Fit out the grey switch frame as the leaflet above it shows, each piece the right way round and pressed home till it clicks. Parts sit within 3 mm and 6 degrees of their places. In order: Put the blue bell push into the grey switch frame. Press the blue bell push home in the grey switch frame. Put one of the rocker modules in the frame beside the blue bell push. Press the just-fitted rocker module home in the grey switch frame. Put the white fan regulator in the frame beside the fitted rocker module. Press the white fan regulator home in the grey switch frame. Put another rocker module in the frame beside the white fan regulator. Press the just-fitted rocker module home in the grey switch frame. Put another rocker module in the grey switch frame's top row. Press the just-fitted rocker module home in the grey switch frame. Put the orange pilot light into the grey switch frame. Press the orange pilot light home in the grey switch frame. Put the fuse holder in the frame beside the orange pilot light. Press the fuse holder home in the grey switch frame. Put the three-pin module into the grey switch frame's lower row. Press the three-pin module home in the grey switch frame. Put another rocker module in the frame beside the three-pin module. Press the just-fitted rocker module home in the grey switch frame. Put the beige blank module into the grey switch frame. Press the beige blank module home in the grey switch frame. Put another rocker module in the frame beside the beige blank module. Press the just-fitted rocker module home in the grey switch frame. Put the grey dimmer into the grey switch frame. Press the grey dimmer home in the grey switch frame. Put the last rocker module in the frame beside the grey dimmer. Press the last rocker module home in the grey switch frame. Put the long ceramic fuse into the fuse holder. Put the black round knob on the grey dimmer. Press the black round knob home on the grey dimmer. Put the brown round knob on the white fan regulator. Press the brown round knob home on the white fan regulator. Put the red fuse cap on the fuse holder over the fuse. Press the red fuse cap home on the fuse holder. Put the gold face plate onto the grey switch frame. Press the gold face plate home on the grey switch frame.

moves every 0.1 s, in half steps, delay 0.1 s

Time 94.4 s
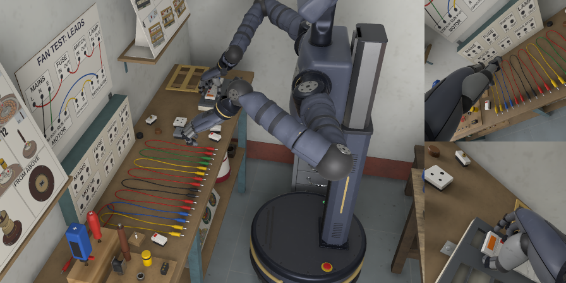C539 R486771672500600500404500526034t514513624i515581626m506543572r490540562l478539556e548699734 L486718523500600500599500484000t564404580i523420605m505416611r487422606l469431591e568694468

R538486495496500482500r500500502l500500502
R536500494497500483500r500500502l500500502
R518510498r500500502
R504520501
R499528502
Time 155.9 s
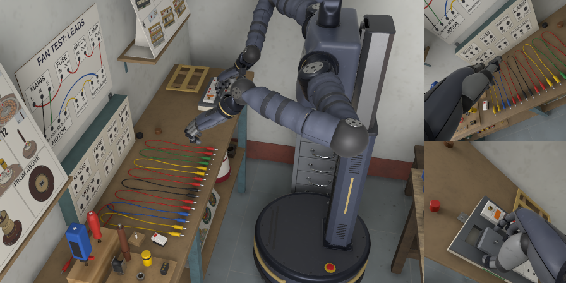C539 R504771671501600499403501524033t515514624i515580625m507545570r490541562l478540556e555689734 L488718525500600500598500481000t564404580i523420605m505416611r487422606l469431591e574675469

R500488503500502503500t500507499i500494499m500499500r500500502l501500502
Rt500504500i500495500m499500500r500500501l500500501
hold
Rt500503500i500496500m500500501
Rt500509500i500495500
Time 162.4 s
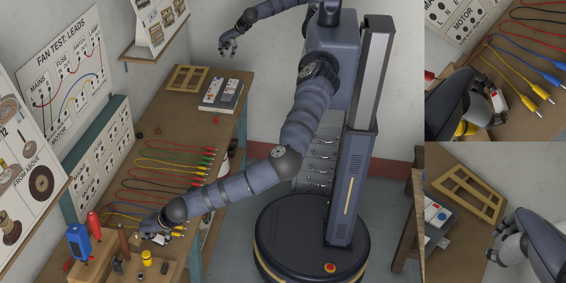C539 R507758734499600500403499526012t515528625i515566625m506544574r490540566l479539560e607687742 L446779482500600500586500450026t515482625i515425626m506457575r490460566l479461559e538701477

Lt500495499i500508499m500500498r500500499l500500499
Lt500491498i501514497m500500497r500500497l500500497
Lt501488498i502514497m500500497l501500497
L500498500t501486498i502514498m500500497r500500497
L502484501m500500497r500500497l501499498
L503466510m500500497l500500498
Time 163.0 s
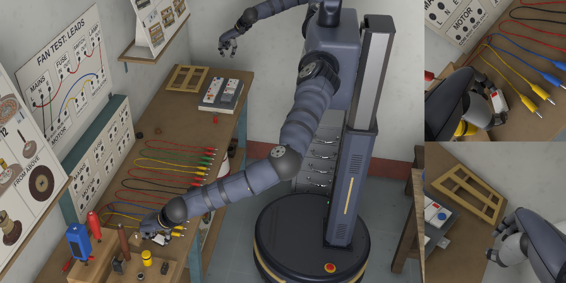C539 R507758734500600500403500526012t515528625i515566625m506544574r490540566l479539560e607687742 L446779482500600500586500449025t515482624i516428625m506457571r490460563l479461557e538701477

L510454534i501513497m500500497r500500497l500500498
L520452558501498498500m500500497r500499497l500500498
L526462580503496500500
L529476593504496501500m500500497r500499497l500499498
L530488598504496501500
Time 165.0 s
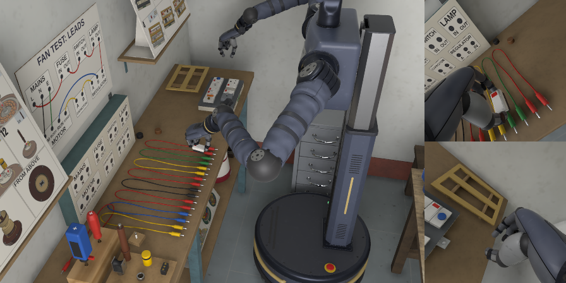C539 R507758734500600500403500526012t515528625i515566625m506544574r490540566l479539560e607687742 L477767580499599510593505463026t515482625i515428625m506455563r490458556l478458551e526712487

L532500599504496501500e449550577
L532500599503496500500e454552588
L532500599503496500500e459550594
L530500598502496501500e466546599
L532500599502496501500e471542602
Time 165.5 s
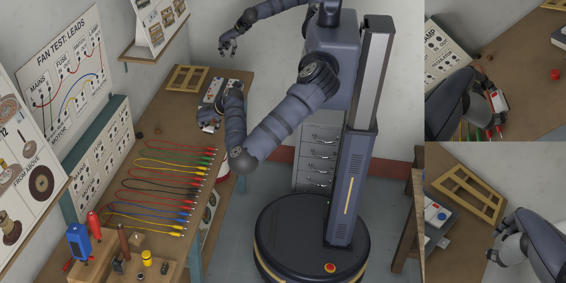C539 R507758734500600500403499526012t515528625i515566625m506544574r490540566l479539560e607687742 L486767608498599513594506467026t515482625i515428625m506455563r490458556l478458551e513726510

L532500599504496501500e477536607
L532500599504496501500e484532607
L532500599503496500500e490524609
L530500598502494501500e499520608
L530500598503494502500e506516605
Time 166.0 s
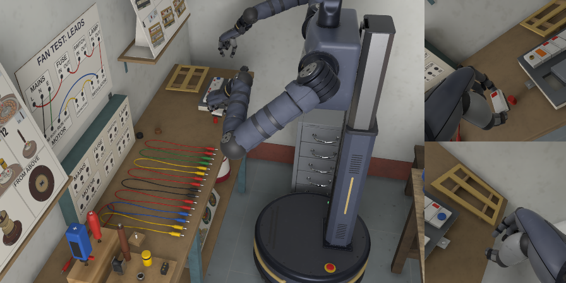C539 R507758734499600500403499526012t515528625i515566625m506544574r490540566l479539560e607687742 L494767636497599516596507472026t515482625i515428625m506455563r490458556l478458551e508736539

L531502594504496501500e511512597
L526502583e514508587
L520506561502498501500e513504564
L514508542
L508504520503498500500
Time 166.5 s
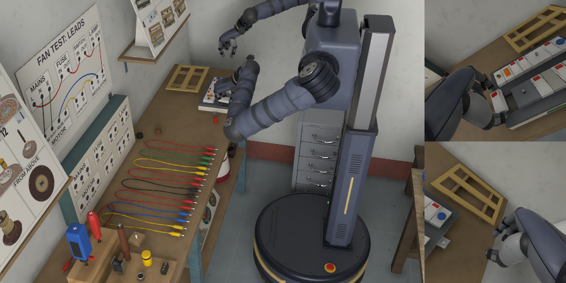C539 R507758734500600500403500526012t515528625i515566625m506544574r490540566l479539560e607687742 L501768658496598517596509475026t515482625i515428625m506455563r490458556l478458551e511739564

L502500504
hold
hold
L500502503
L501504506
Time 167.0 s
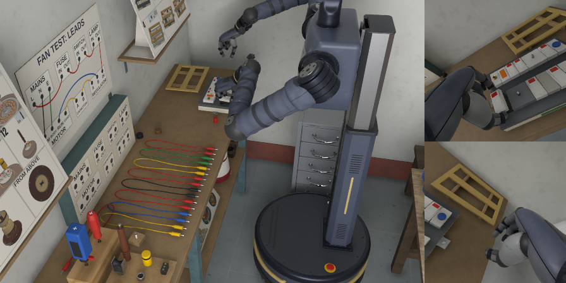C539 R507758734500600500403500526012t515528625i515566625m506544574r490540566l479539560e607687742 L502769660496598518597509476026t515482625i515428625m506455563r490458556l478458551e512739567

L501506506499498502500
L500508500
L502506497500500500500
L501502496
L502500497498500499500
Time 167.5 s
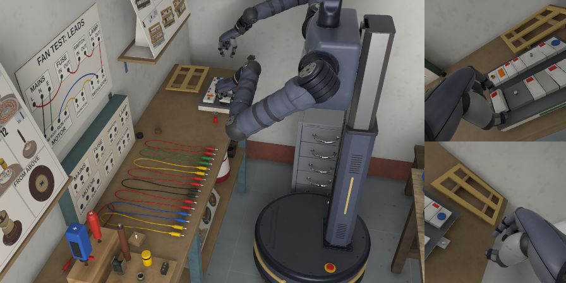C539 R507758734500600500403500526012t515528625i515566625m506544574r490540566l479539560e607687742 L502770661495598518597509476026t515482625i515428625m506455563r490458556l478458551e512740568

L501500498492500497500
L499502504484502496500e486474527
L499506509476502495500e476458540
L497508510476500495500e480456542
L497508510481500496500t501490498i501510498e484462536
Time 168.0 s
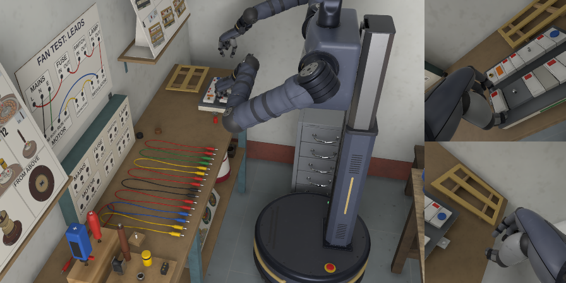C539 R507758734500600500403500526012t515528625i515566625m506544574r490540566l479539560e607687742 L502771661498600507597504475026t515482625i515427625m506455563r490458556l478458551e510735573

L499506504t500497500i500504500e491478516
L500504500500500500500t500501500i500499500
Lt500502500i500498500
L500502497t500503500i500497500
Lt500504500i500496500
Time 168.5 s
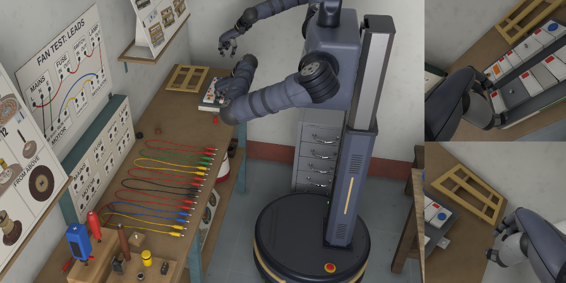C539 R507758734499600500403499526012t515528625i515566625m506544574r490540566l479539560e607687742 L502773662500600499597500475029t515484625i515425626m506455563r490458556l478458551e508730577

L500500500t500504500i500494500m500501505r500500503l501502503
Lt500502500m500500506r500501503l500501503
L500496500m500500506r500502507l501502506
L500488500501500498500t500499500m500500506r500500504l500501503
L503478500501500496500m500501505r500501503l501502504e493488500
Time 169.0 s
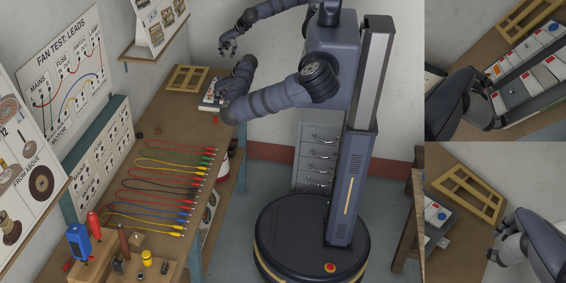C539 R507758734500600500403500526012t515528625i515566625m506544574r490540566l479539560e607687742 L502772662500600499597500475036t515488625i515419626m506455569r490459561l478460555e508730577

L508470496499500492500r500500502l501501503e482472502
L519472491497502488500e477464501
L536488484496502482500m500500501r500500502e481470496
L538502485497500483500r500500502l500500501e492488497
L520512492
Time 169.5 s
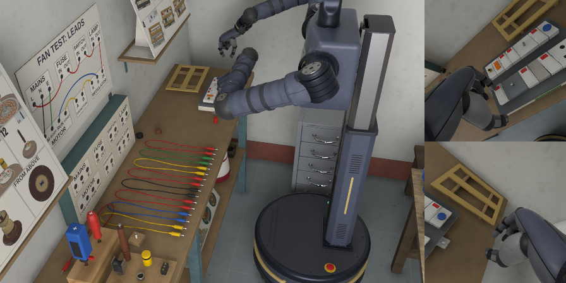C539 R507758734500600500403500526012t515528625i515566625m506544574r490540566l479539560e607687742 L508767659511599497596489474034t515487625i515419626m506456574r490459564l479461559e504723577

L505518496
L501526498
L501532498
hold
Li501498501
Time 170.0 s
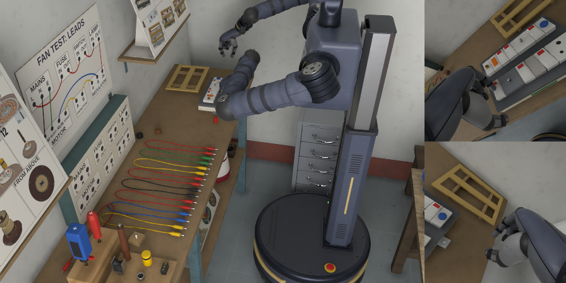C539 R507757734499600500403499526012t515528625i515566625m506544574r490540566l479539560e607687742 L509769659511599499596490474034t515487625i514421625m506456574r490459565l479461559e504724576

L502528497
hold
L502520497i502497501
L502504497i502496501
L499492492
L491486481496500495500
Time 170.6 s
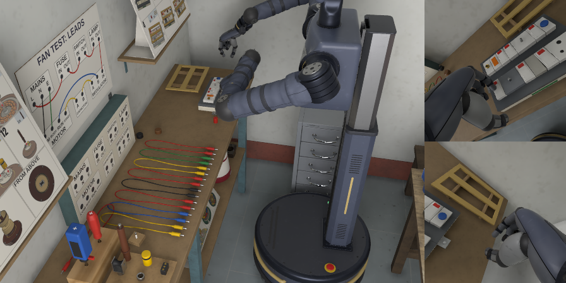C539 R507758734499600500403499526012t515528625i515566625m506544574r490540566l479539560e607687742 L509769659511599498596489474034t515487625i516419625m506456574r490459565l479461559e504724576

L482484463t500493500i499508500
L472488436497500500500t500488500i499511500e478488442
L462492416496500502500t500488500i499512500e474486420
L456496407496502502500t500489500i500513500e479488409
L456498404496502502500t500496500i500507500e487488402
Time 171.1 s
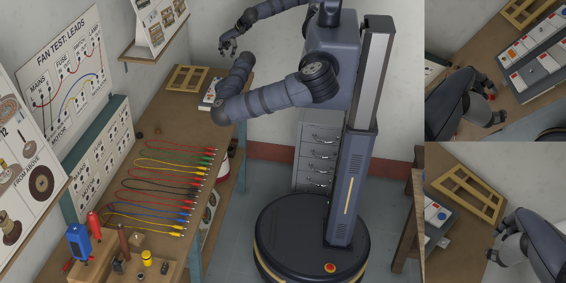C539 R507758734499600500403499526012t515528625i515566625m506544574r490540566l479539560e607687742 L503765645511599495596488475020t515477625i515427626m506456574r490459565l479461559e499722563

L456498404496500502500t500495499i500507499m500500499e493486401
L456500404496500502500t500498500i500504500m500501500e498484400
L456500404495500504500t500498500i500502500m500500501e504480399
L454500403496500505500t500496499i500505499m500500499e513478401
L456502404498500503500t500498500i500501500m500499500e520478404
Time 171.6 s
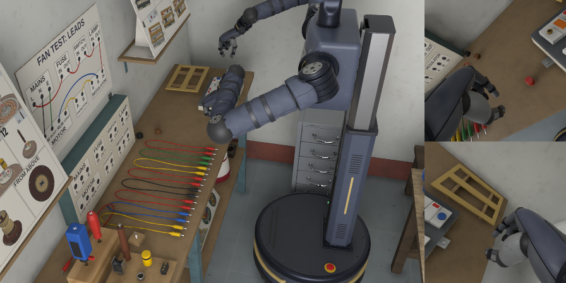C539 R507758734500600500403500526012t515528625i515566625m506544574r490540566l479539560e607687742 L491765618509599492596489474009t515471625i515437626m506457574r490459565l479461559e498718535

L456502404496500502500t500497499i500504499e525476407
L456500404495500504500t500493498i501508498m500500498r500500498l500499498e530474411
L456500404t500499500i500499500m500500501r500501501l500499500e536472413
L456500404496500502500t500501501l500500501e541474419
L454500403495500504500e544472426
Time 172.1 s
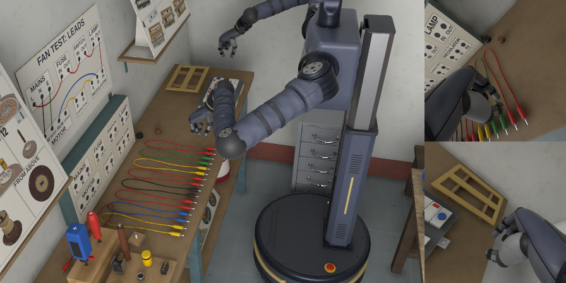C539 R507758734500600500403500526012t515528625i515566625m506544574r490540566l479539560e607687742 L478765591506599489596492475000t515464623i516444624m506456573r490459565l479461558e505711509

L454500403e546468430
L456500404498500503500
L456500404496500505500
L457502402495500504500
L457502402
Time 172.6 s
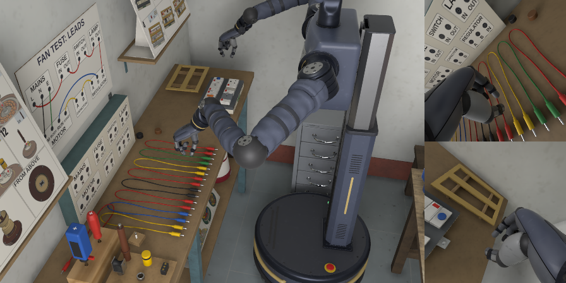C539 R507758734500600500403500526012t515528625i515566625m506544574r490540566l479539560e607687742 L465765564502599485597494475005t515467624i516439625m506456575r490460566l479461560e518703491

L456500404498500503500
L456500404496500505500
L456500404496500505500e529476477
L456500404496500505500
L456500404496500505500
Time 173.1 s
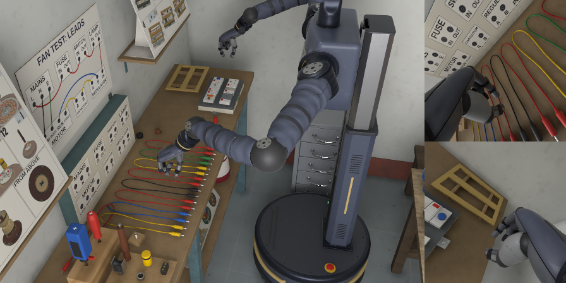C539 R507758734499600500403499526012t515528625i515566625m506544574r490540566l479539560e607687742 L454766540500598482597496474005t515467624i516439625m506456575r490460566l479461560e529697481

L456502404496500502500
L454500403496500502500
L456500404496500505500
L456502404496500505500
L456504404496500505500
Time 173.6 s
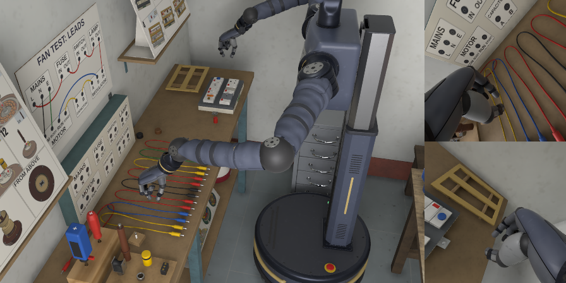C539 R507758734499600500403499526012t515528625i515566625m506544574r490540566l479539560e607687742 L440766510496598479597498474005t515467624i516439625m506456575r490460566l479461560e533695478

L458512408
L462522416496500502500
L470530436495500504500
L483532466e482508512
L495528486
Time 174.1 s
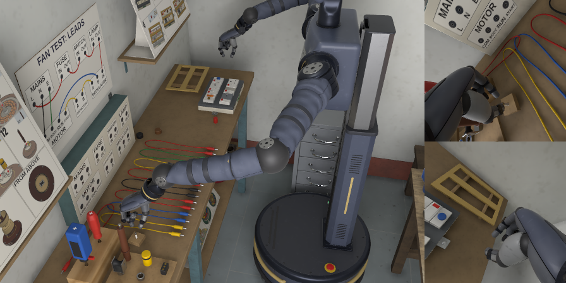C539 R507758734499600500403499526012t515528625i515566625m506544574r490540566l479539560e607687742 L429770486494597476597500475005t515467624i516439625m506456575r490460566l479461560e529698481

L498514496
hold
hold
L501504498
L501510498
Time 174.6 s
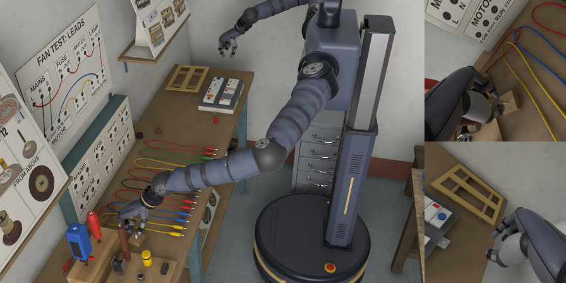C539 R507758734499600500403499526012t515528625i515566625m506544574r490540566l479539560e607688742 L428774485493597475597500474005t515467624i516439625m506456575r490460566l479461560e528699482

L500512500
L500510500
L500506500
hold
hold
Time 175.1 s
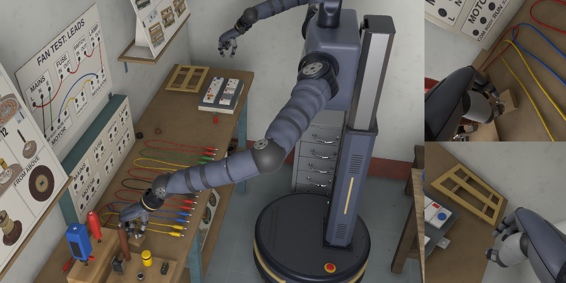C539 R507758734500600500403500526012t515528625i515566625m506544574r490540566l479539560e607688742 L428777484493597475597500475005t515467624i516439625m506456575r490460566l479461560e527700483

L502500501t500495500i500503500
Li500504500
L500502500t500495500i501504500
Lt500495500i501505500
L500500500t500496500i501504500
Lt500499500i500502500
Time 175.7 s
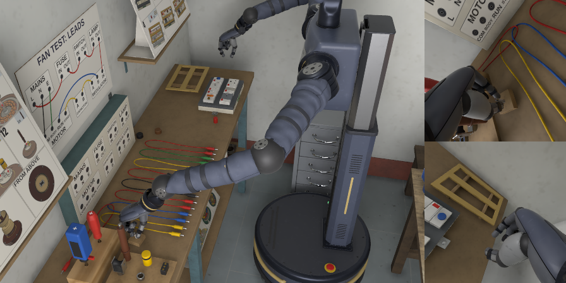C539 R507758734500600500403500526012t515528625i515566625m506544574r490540566l479539560e607688742 L428777484493597475597500475000t515462625i516443626m506456575r490460566l479461560e527700483

Lt500498499i500502499m500501498r500499499l500500499
Lr500499498l500500498
Lm500500497
Lr500500498
hold
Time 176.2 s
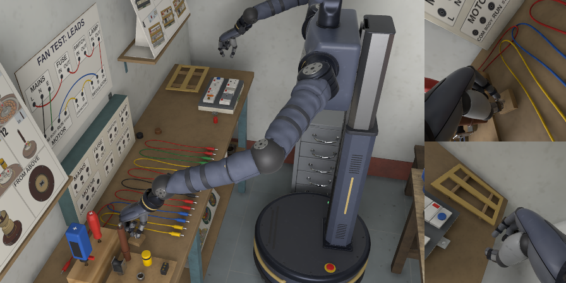C539 R507758734500600500403500526012t515528625i515566625m506544574r490540566l479539560e607688742 L428777484493597475597500475000t515462625i516444626m506456572r490459565l478461558e527700483

hold
L500498500
L500488500
L500476500
L502466501
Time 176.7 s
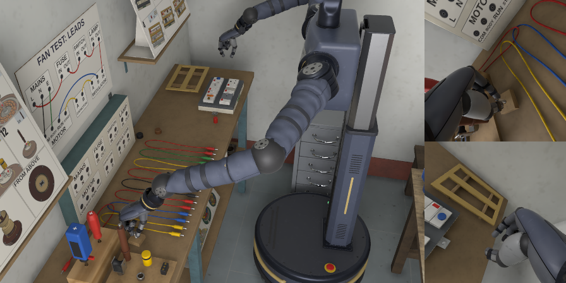C539 R507758734500600500403500526012t515528625i515566625m506544574r490540566l479539560e607688742 L428776484493597475597500474000t515462625i516444626m506456572r491460564l478461558e527699482

L503460510500502500500
L511454535
L520452561500504500500
L526462583500504500500
L530476595500504500500
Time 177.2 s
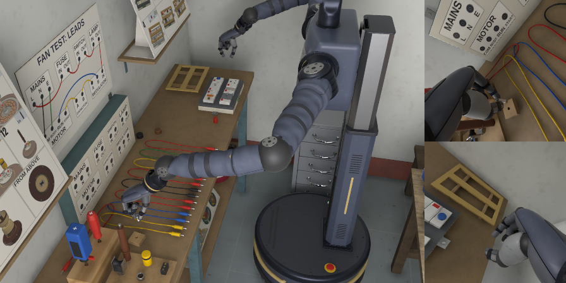C539 R507758734500600500403500526012t515528625i515566625m506544574r490540566l479539560e607688742 L431764494492597475596500472000t515462625i516444626m506456572r491460564l478461558e531695479

L531488601500506500500
L531498601500506497500
L532500602501506498500
L532500602500506500500e482504512
L532500602500506500500e472504519
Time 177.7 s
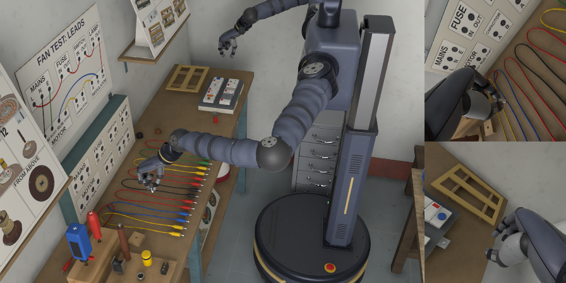C539 R507758734500600500403500526012t515528625i515566625m506544574r490540566l479539560e607688742 L439761520491597476595500468000t515462625i516444626m506456572r491460564l478461558e531696480

L531500604501506498500
L531502601501506498500
L531500601500506500500
L534500601500506500500
L534500601500506500500e454516543
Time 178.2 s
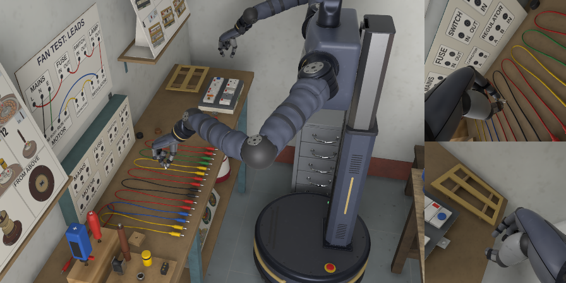C539 R507758734500600500403500526012t515528625i515566625m506544574r490540566l479539560e607687742 L449761551490597476592501462000t515462625i516444626m506456572r491460564l478461558e522699486

L532500602500506500500
L532500602500506497500
L531500601500506497500
L531500601500506500500
L532500602502506501500e456518572
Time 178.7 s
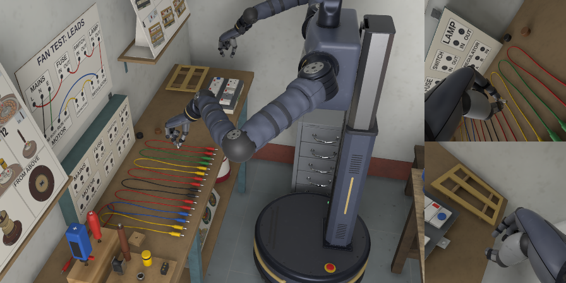C539 R507758734500600500403500526012t515528625i515566625m506544574r490540566l479539560e607687742 L458761579489597477590500457000t515462625i516444626m506456572r491460564l478461558e509705500

L532500602500506500500e456514582
L531500601500506500500e461516585
L532500602500506500500e467518587
L532500602500506500500e472518593
L532500602500504500500e477514594
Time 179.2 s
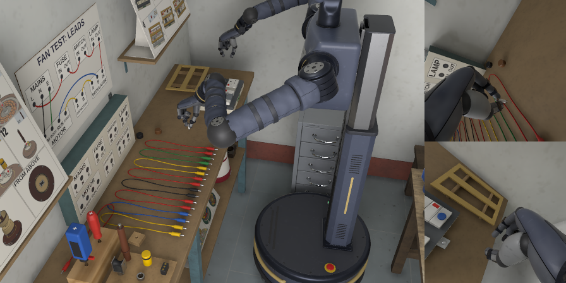C539 R507758734500600500403500526012t515528625i515566625m506544574r490540566l479539560e607687742 L466761605488597477588500452000t515462625i516444626m506456572r491460564l478461558e498710523

L532500599500504500500e483510596
L531498601502506501500
L532498602502506501500
L534500601500506500500
L534500601500506500500e507500599
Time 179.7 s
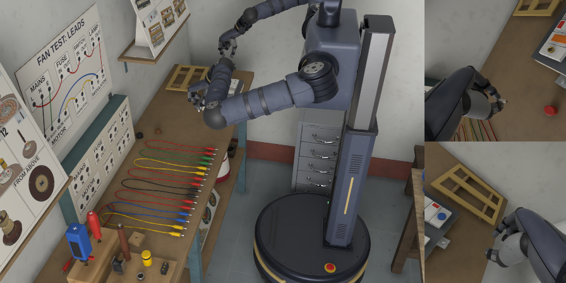C539 R507758734500600500403500526012t515528625i515566625m506544574r490540566l479539560e607687742 L476761637487597478585500448000t515462625i516444626m506456572r491460564l478461558e495713550

L532500599500506500500e513496598
L530502595502506501500e519498593
L528504587502506501500
L522504565
L514506542
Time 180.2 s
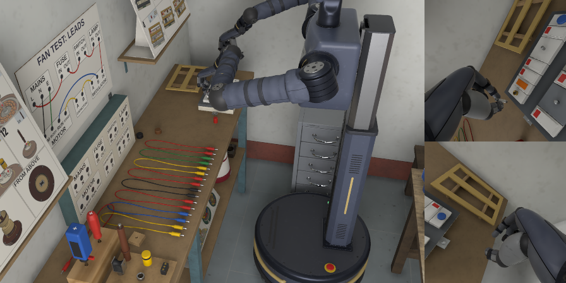C539 R507758734500600500403500526012t515528625i515566625m506544574r490540566l479539560e607687742 L484762661485597478582500443000t515462625i516444626m506456572r491460564l478461558e499713576

L506504519502502501500
L502502504
hold
hold
L500500500505500504500
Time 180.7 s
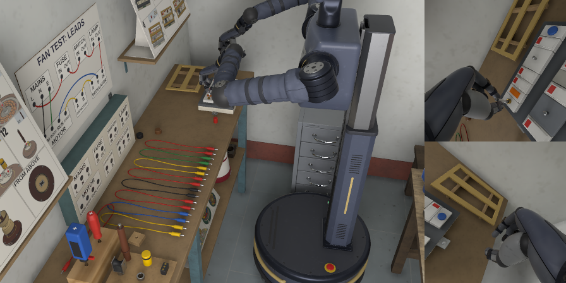C539 R507758734500600500403500526012t515528625i515566625m506544574r490540566l479539560e607687742 L485763666485597479582500442000t515462625i516444626m506456572r491460564l478461558e501714582

L501502498507500507500
L502504497509500509500
L504506498507500507500
L501504498504500505500
L498504499
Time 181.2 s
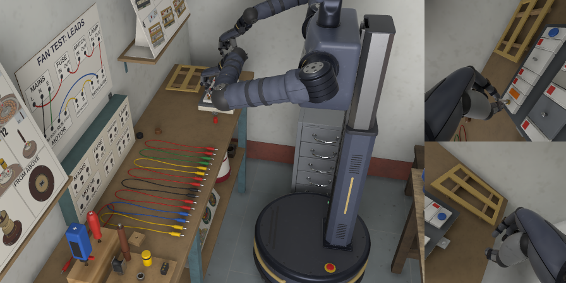C539 R507758734500600500403500526012t515528625i515566625m506544574r490540566l479539560e607687742 L486764666479597485581509443000t515462625i516444626m506456572r491460564l478461558e501716580

hold
hold
hold
L498500499
L497502498
L497502498
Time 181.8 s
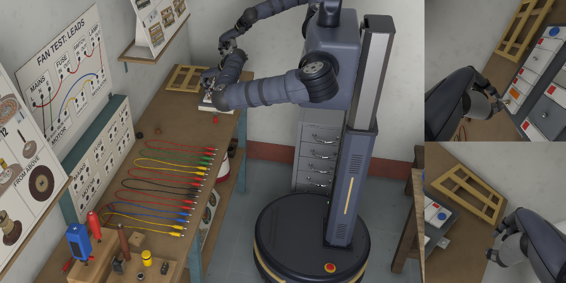C539 R507758734500600500403500526012t515528625i515566625m506544574r490540566l479539560e607687742 L485765666478596485581509443000t515462625i516444626m506456572r491460564l478461558e501716579

L497502498
L498504499
L500506500
hold
hold
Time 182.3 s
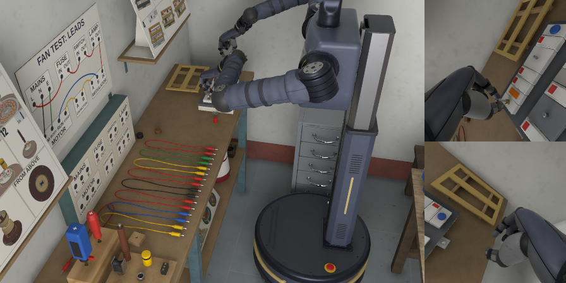C539 R507758734500600500403500526012t515528625i515566625m506544574r490540566l479539560e607687742 L485766666478596485581509443000t515462625i516444626m506456572r491460564l478461558e501717579

hold
L501506498
L501514498
L500516500
L500512500i500501499
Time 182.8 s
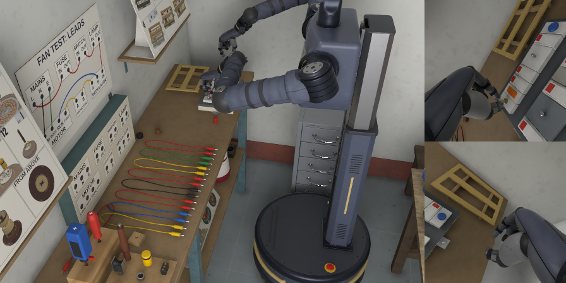C539 R507758734500600500403500526012t515528625i515566625m506544574r490540566l479539560e607687742 L485767666478596485581509443000t515462625i516444626m506456572r491460564l478461558e502717579

L500506500t500499500i500501500
L500504500t500501500i500499500
Lt500502500i500498500
Lt500504500i500497500
Lt500505500i499495500
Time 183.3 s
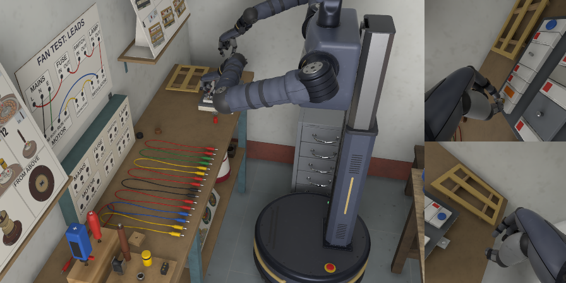C539 R507758734500600500403500526012t515528625i515566625m506544574r490540566l479539560e607687742 L485769666478596485581509443000t515463625i516442625m506456572r491460564l478461558e502718579

Lt500505500m500500501r500500501l500500501
Lm500500502r500500502
hold
L498492496t500506500i499494500
L496480492t500512500i499488500m500500501l501500501e490484493
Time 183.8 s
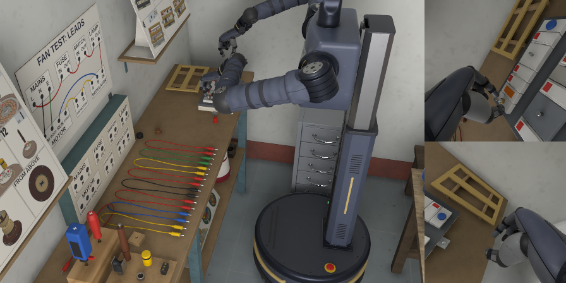C539 R507758734500600500403500526012t515528625i515566625m506544574r490540566l479539560e607687742 L485769666478596485581509443007t515469625i515438625m506456573r491460565l478461559e502718579

L489472477i500489500
L478470455497500500500
L466474434496502499500
L460482419496502499500i500499500
L456490414494502501500e478482418
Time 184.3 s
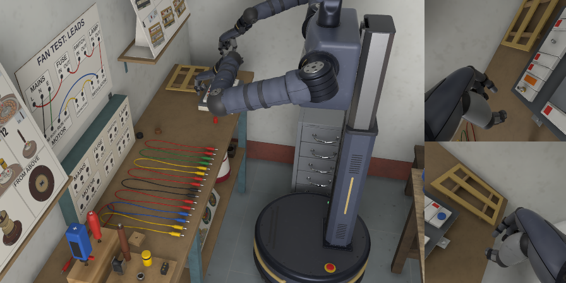C539 R507758734499600500403500526012t515528625i515566625m506544574r490540566l479539560e607687742 L480762657478596484581509442024t515480625i515426625m506456574r491460566l479461560e497714570

L456494414494502501500e482480418
L458498415494502501500e490484419
L456500414494502501500e495486418
L458500415496502499500e500486421
L463500421496502499500e504488429
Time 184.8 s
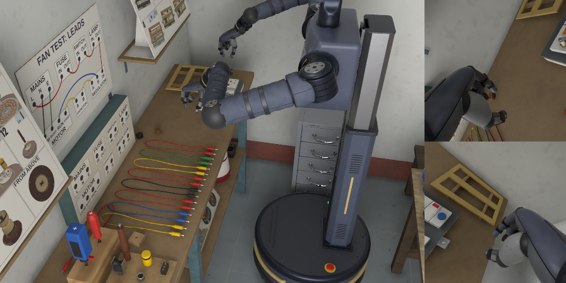C539 R507758734500600500403500526012t515528625i515566625m506544574r490540566l479539560e607687742 L466761630476595479580506440025t515481625i515426625m506456574r491460566l479461560e493710547

L468500435e507488443
L477500454497500500500
L485500472
hold
L498500499
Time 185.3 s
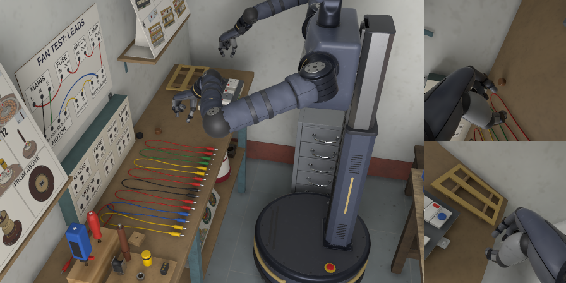C539 R507758734499600500403499526012t515528625i515566625m506544574r490540566l479539560e607687742 L460761617476594477579505439025t515481625i515426625m506456574r491460566l479461560e495707532

hold
hold
B503500504
B512500518
L497502498 B523501536
R490502497 B531501548
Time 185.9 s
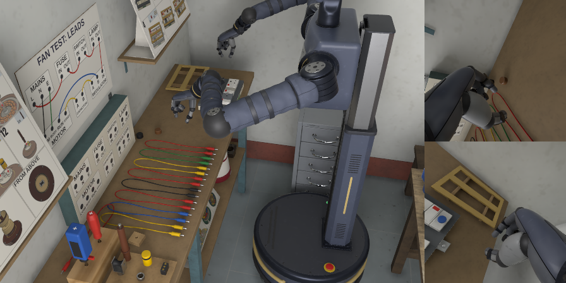C539 R505757734499600500403499525012t515528625i515566625m506544574r490540566l479539560e602687743 L459761616476594477580505440025t515481625i515426625m506456574r491460566l479461560e494707530

B532501549
B527501541
B516501525
B505500504
R512496504 L509492504 B499500484
